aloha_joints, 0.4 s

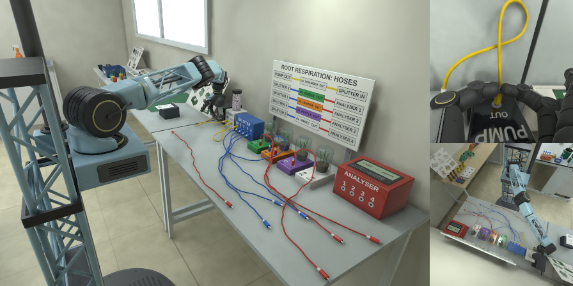R joints -21 83 51 38 -46 63 -46, 824 598 47, 1 20 -98, -8 98 20, 0, tips 0 -15 159, 30 112 167, 0 8 160, -30 114 166. Torso joints 607. Base. Camera -23 -838 659, 46 78 -43, 86 -51 0
[-0.373, 1.454, 0.891, 0.661, -0.809, 1.107, -0.805, 0.00, 0.000, -0.015, 0.159, 0.030, 0.112, 0.167, 0.000, 0.008, 0.160, -0.030, 0.114, 0.166, 0.607, 0.000, 0.000, 0.000]

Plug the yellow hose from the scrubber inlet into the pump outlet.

[-0.382, 1.465, 0.893, 0.622, -0.806, 1.123, -0.828, 0.00, 0.000, -0.007, 0.154, 0.030, 0.108, 0.170, 0.000, -0.004, 0.153, -0.030, 0.107, 0.170, 0.607, 0.000, 0.000, 0.000]
